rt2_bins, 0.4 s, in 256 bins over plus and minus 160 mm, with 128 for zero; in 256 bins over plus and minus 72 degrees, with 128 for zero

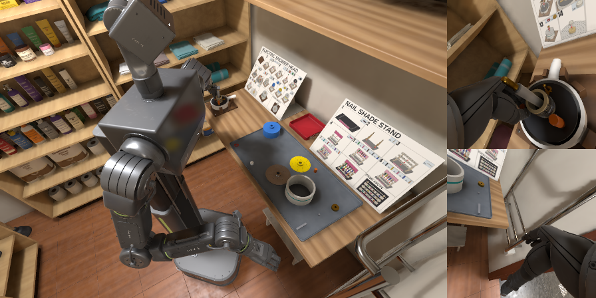R 380 -199 138, 0 0 -100, 100 0 0, 81, tips 13 -10 103, 18 89 104, 3 90 105, -11 90 102, -24 88 86. L -77 702 73, 0 0 -100, 6 -100 0, 5, tips 13 -31 104, 20 -47 105, 5 -50 105, -8 -34 53, -18 -33 49. Base. Camera 399 -407 925, -26 60 -75, 96 27 -11

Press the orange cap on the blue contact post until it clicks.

0 128 128 128 128 128 128 0 128 128 128 128 128 128 128 128 128 128 128 128 128 128 128 128 129 132 128 128 128 255 128 126 128 128 129 128 128 130 127 128 128 126 128 128 125 128 128 128
